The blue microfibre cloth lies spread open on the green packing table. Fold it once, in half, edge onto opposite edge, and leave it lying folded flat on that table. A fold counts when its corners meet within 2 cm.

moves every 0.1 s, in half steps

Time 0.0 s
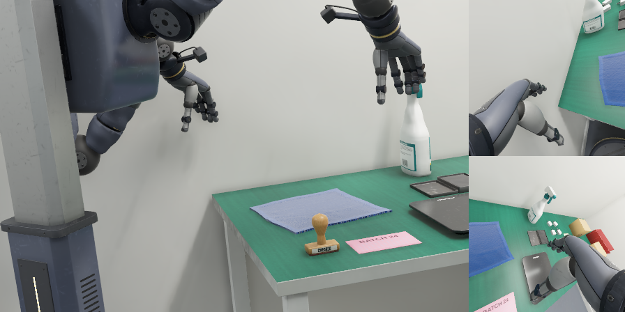C513 R573563626500600500554500584096t515488623i521606624m504606625r487607622l472604602e524472549 L471579695500600500446500416096t515512623i521394624m504394625r487393622l472396602e402588674

hold
Lm500502500
Li498500500m500519499r500511501l500502501
Li496500500m500544485r500542494l502524507
Li495500500m502554462r502563467l506554496
Lm502539457r503549448l507560468
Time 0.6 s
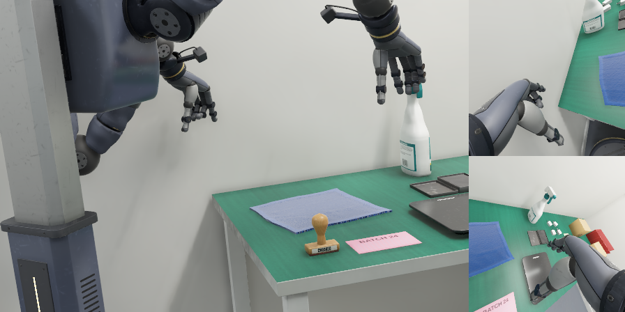C513 R573563626500600500554500584096t515488623i521606624m504606625r487607622l472604602e524472549 L471579695500600500446500416075t515512623i517395624m505448598r489451601l476439605e402588674

Li498500500m502516470l505537455
Ll501510466
Lm500501494
Lm500500496r500500498l500498495
L500502500500502500500r500499496l501499497
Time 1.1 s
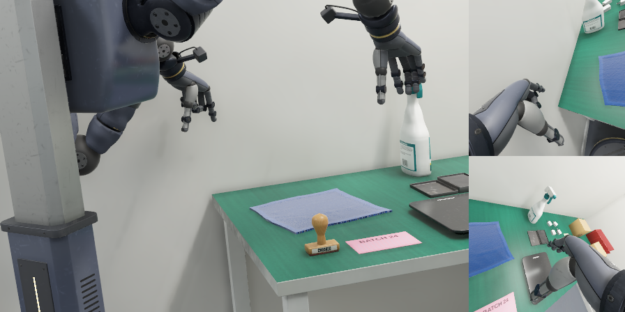C513 R573563626500600500554500584096t515488623i521606624m504606625r487607622l472604602e524472549 L471579695500600500446500416072t515512623i515394624m506456575r490460569l478461561e402588674

L502508499503510503500
L503518497509524506500r500500498l500500499e480506499
L506530493514540509500r500500499e466510494
L507544487518554510500e454510495
L509552479522566511500e441512497
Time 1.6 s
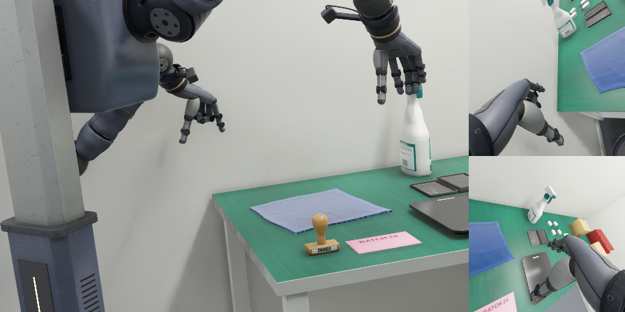C513 R573563626500600500554500584096t515488623i521606624m504606625r487607622l472604602e524472549 L473587693494599514420503441072t515512623i515394624m506456575r490460566l479461560e395590673

L506558473524574512500e433510497
L504562466526578510500e427508497
L499564459527580506500e423504496
L497562452526578502500e423502494
L493554451523570497500e427498495
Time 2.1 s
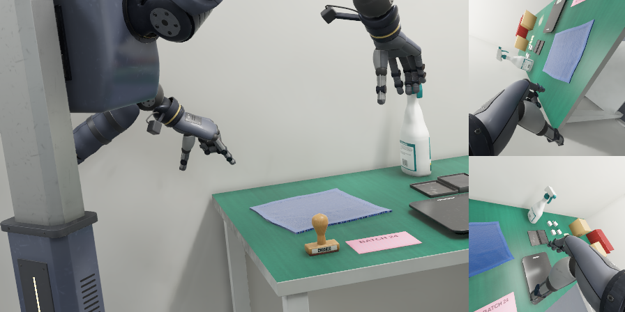C513 R573563626500600500554500584096t515488623i521606624m504606625r487607622l472604602e524472549 L473604683508592539401503511072t515512623i515394624m506456575r490460566l479461560e376591672

L489546452522562495500e435494497
L488538456518550494500e445492497
L490528465514538495500e457494498
L493518476507526496500e471494499
L497508487503514497500e484496500
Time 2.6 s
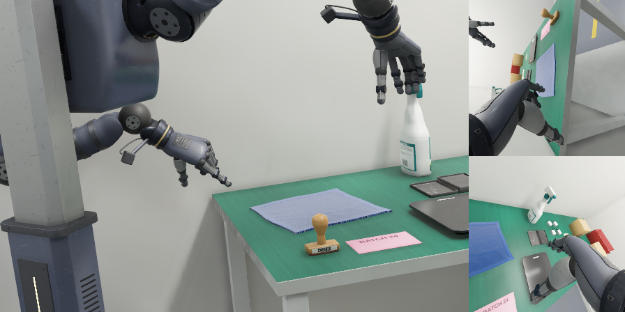C513 R573563626500600500554500584096t515488623i521606624m504606625r487607622l472604602e524472549 L472612674528585545412504548072t515512623i515394624m506456575r490460566l479461560e362590672

Le494500501
hold
L500500502
hold
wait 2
R498500501
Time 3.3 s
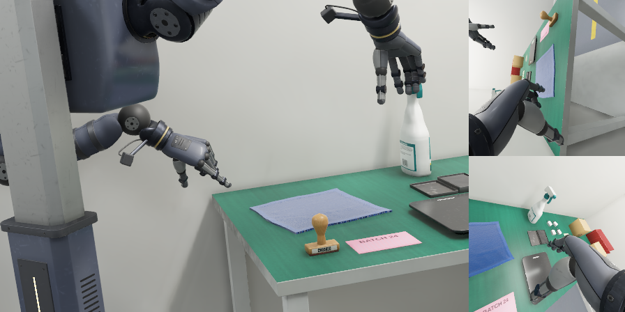C513 R573563626500600500554500584096t515488623i521606624m504606625r487607622l472604602e524472549 L472612674529585544413504549072t515512623i515394624m506456575r490460566l479461560e362590672

R494506507498496501500
R486514517498490501500
R478524526495484503500
R469532534493478504500
R461538542493472504500
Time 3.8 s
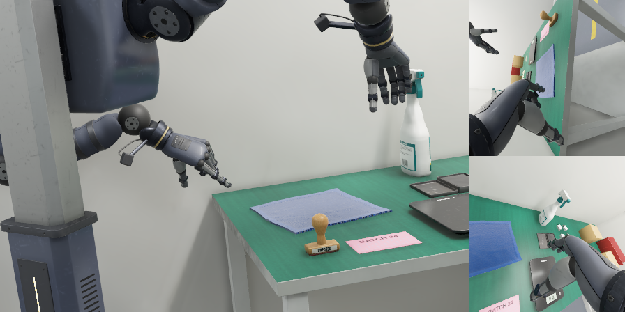C513 R567569632497600495541505591096t515488623i521606624m504606625r487607622l472604602e529476551 L472612674529585544413504549072t515512623i515394624m506456575r490460566l479461560e362590672

R452544548493466504500
R443548550495464505500
R436552553495462505500e544560525
R430552553497458505500e543572528
R424552554499458506500e539582528
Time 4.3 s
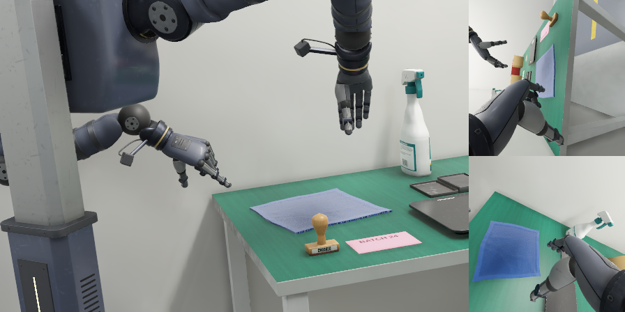C513 R552581645496599489509511599096t515488623i521606624m504606625r487607622l472604602e541493558 L472612674528585544413504549072t515512623i515394624m506456575r490460566l479461560e362590672

R422548552501458504500
R421544547505460503500
R424540546508462502500
R425536540508466502500e499612514
R430532535510470502500e484620508
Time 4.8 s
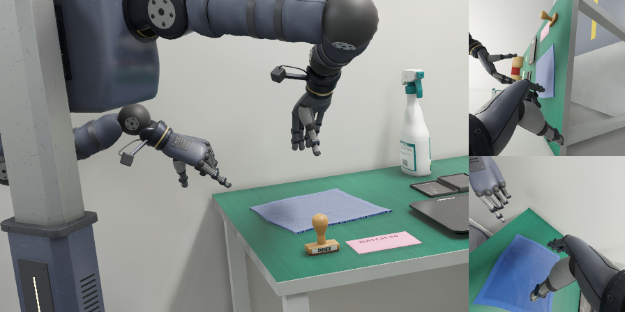C513 R529594659497600493469506595096t515488623i521606624m504606625r487607622l472604602e545521564 L472612674528585544413504549072t515512623i515394624m506456575r490460566l479461560e362590672

R440530527512476501500e470614503
R449524523513480499500e461606501
R458524515510486500500e451600499
R465522508508492500500e442594495
R475522500507496497500e434586491
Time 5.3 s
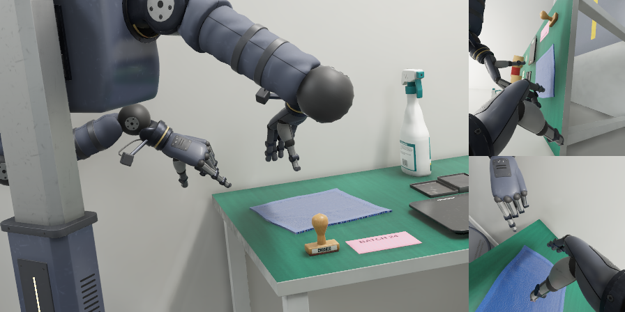C513 R517601664497600502456497590096t515488623i521606624m504606625r487607622l472604602e533551564 L472612674528585544413504549072t515512623i515394624m506456575r490460566l479461560e362590672

R481522493505498497500e429576489
R487522487502500499500e427566489
R492524482500504498500e429554487
R495524478499506498500e433544488
R495522476498506500500e436536491
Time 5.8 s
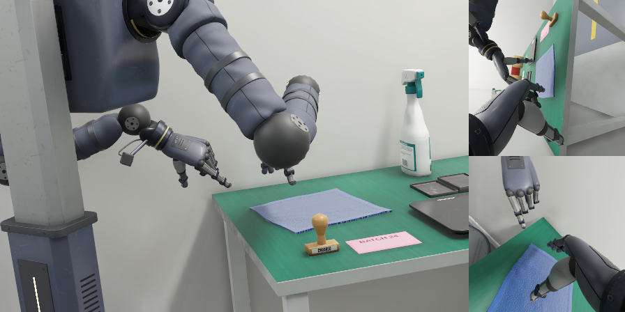C513 R514608659499600504458496591096t515488623i521606624m504606625r487607622l472604602e514568561 L472612674528585544413504549072t515512623i515394624m506456575r490460566l479461560e362590672

R497518477496506499500e444528493
R499516479496504499500e454520493
R498512483498504500500e466514496
R499510487498502500500e476510496
R499504494498502500500e488506499
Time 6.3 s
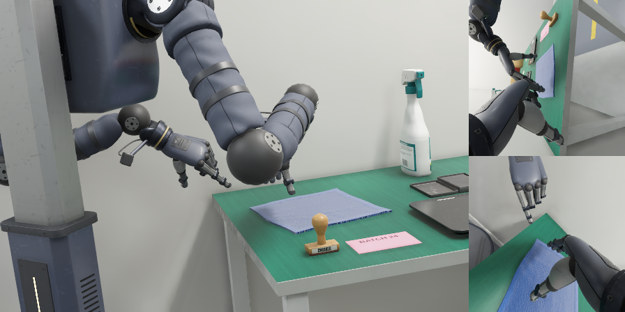C513 R514611655500600502461498592096t515488623i521606624m504606625r487607622l472604602e502573559 L472612673528585544413504549072t515512623i515394624m506456575r490460566l479461560e362590672

hold
hold
Rt500501500i500499500m500499500r500499500 Lt500499500i500501500
R496502501t500509501i500491501m500491500r500491500l500493504 Lt500491502i500509502
R493506503t500512501i500487501m500488500r500488500l500491505 Lt500488501i500512501
R491512502t500515501i500487501m500488500r500488500l501491504 Lt500486501i500515501
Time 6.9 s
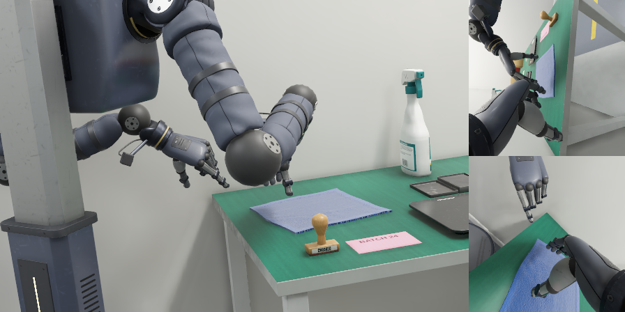C513 R513612655499600501462499592086t515496624i521596625m504598625r488598622l472598605e501574559 L472612674529585544413504549059t515504625i515403625m506456575r490460566l479461560e362590672

R493518503t500513500i500488500m500488500r500488500l501490504 Lt500489500i500512500
R496524501t500512500i500489500m500488500r500488500l500492502 Lt500489500i500512500
R496526501t500513500i500490500m500488500r500488500l500487501 Lt500489500i500512500
R498528501t500512500i500489500m500488500r500488500l500488500 Lt500489500i500512500
R498526500t500510500i500488500m500488500r500488500l500488500 Lt500490500i500511500
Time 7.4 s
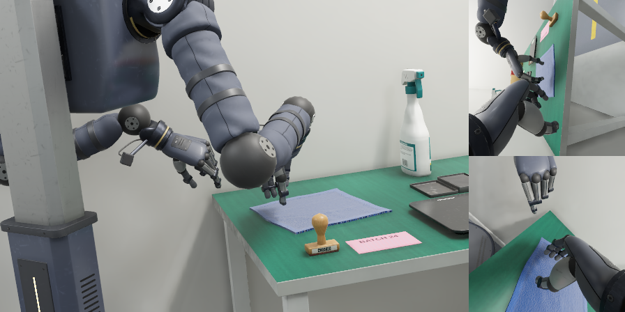C513 R511618655499600501461499592051t515514625i521580626m504581625r488581622l473582609e499575559 L472612674529585544413504549034t515488625i515422625m506456575r490460566l479461560e362590672

R500524500t500499500i500499500m500499500r500494500l500495500 Lt500491500i500505500
R500522500t500507499i500495499m500498499r500495500l500495500 Lt500500499i500503500
R500520502t500501500i500497500m500496500 Lt501490498i501514497m500500498r500500498l500500498
R500518500t500504500i500496500m500495500 Lt500499500i500501500m500500499r499500500l501500500
R500516500t500501500i500499500m500501500 Lt500490499i500508498m500500499r500500499l500500499
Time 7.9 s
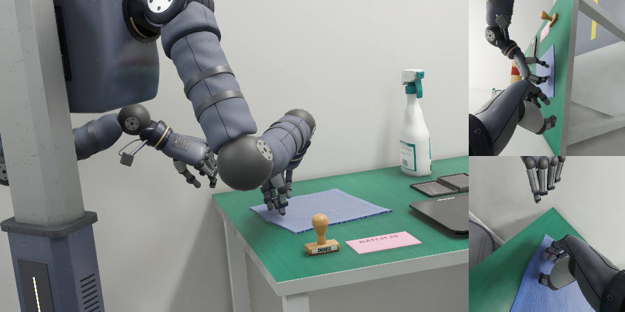C513 R511624655499600501461499592034t515522624i521570625m504572625r488570622l472572609e497576559 L472612674529585544413504549015t516476624i516436624m506456573r490460565l479461559e362590672

R500514500t501513497i500493498m500498499 Lt499500501i499494501m500500501r500500501l500500501
R500510500t500501500i500499500m500498500
R500508500t500503500i500498500r500495500l500495500
R500506500t500505499i500497500m500497500r500494500l500494500
Rt500504500r500495500l500495500 Lt500501500
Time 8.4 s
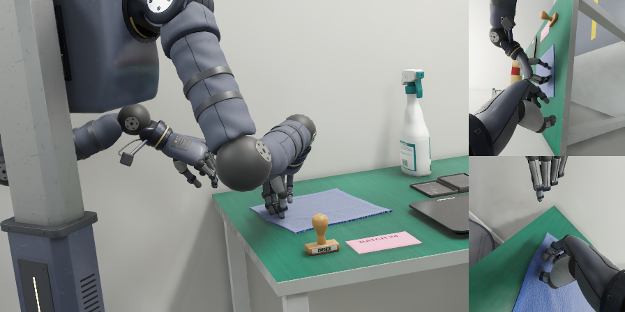C513 R511627655500600501462499592024t515529623i521566625m504570625r488566622l472568609e497576560 L472612674529585544413504549016t515475625i515431625m506456574r490460566l478461560e362590672

R500506498t500502500i500498500r500497500l500497500
Rt500499500r500497500l500498500
Rt500499500l500498500
Rt500498500
R500502500t500498501i500501500e493504503
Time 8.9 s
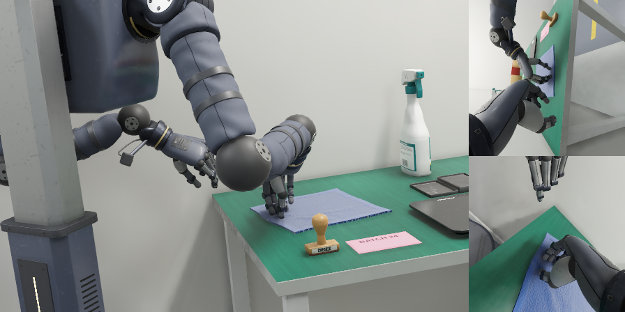C513 R511627655500600502462498592021t515530623i521564625m504568625r488562622l472564609e497576560 L472612674529585544413504549017t515476625i515431625m506456574r490460566l478461560e362590672

R503488503t500497501
R512472509
R532464530l500499500
R550468549t500496500i500504500m500502500r500508500l500508500
R559480557
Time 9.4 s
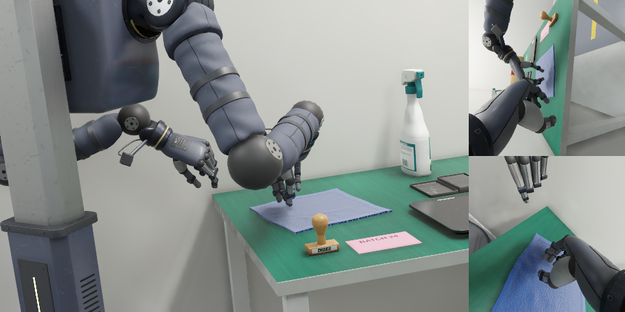C513 R518621661500600501461499592025t515527624i521566625m504568625r488564622l472565609e503577566 L472612673529585544413504549017t515476625i515431625m506456574r490460566l478461560e362590672

R559492557e538512564
R545498543
R528500529
R513500515
hold
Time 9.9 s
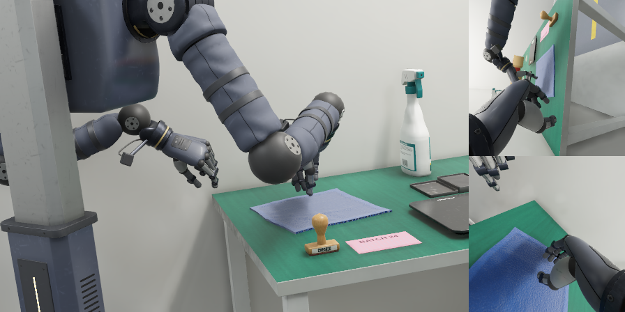C513 R528620672499600501461499592030t515524624i521569625m504569625r488570622l472572609e511579578 L472612674529585544413504549017t515476625i515431625m506456574r490460566l478461560e362590672

hold
R496500493
R490500483
R482500473
R477500468
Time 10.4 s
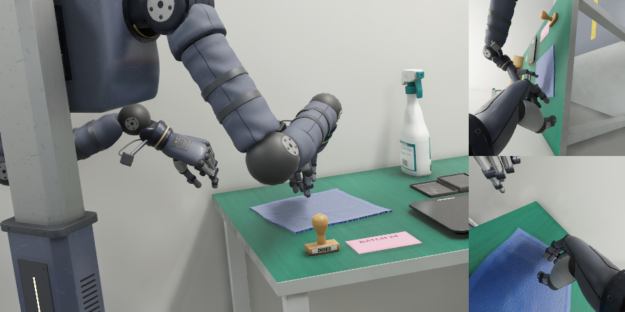C513 R526620669499600501462499592030t515524624i521569625m504569625r488570622l472572609e509578575 L472612674528585544413504549017t515476625i515431625m506456574r490460566l478461560e362590672

R474502463
R472504461
R472506463
R473508465
R477510468e472494471
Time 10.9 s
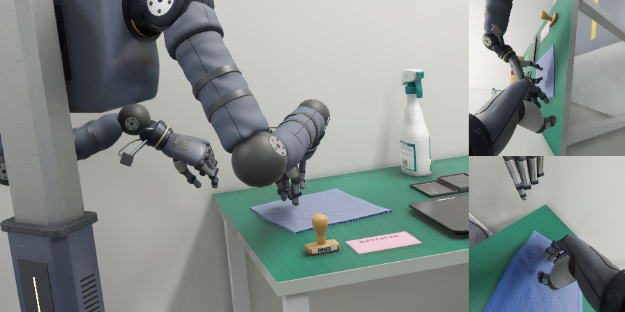C513 R519621658500600501462499592030t515524624i521569625m504569625r488570622l472572609e503576563 L472612674528585544413504549017t515476625i515431625m506456574r490460566l478461560e362590672

R480514473
R484518480
R491520488
R496520493
R497518497
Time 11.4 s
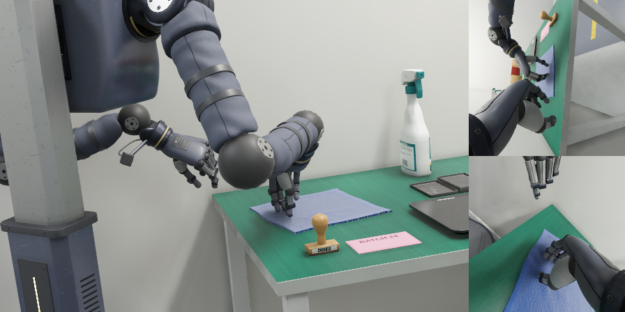C513 R515625653499600501462499592030t515524624i521569625m504569625r488570622l472572609e498575559 L472612674529585544413504549017t515476625i515431625m506456574r490460566l478461560e362590672

R498512500
R500508500
Ri500501501m500500501
hold
Rt500501501
hold
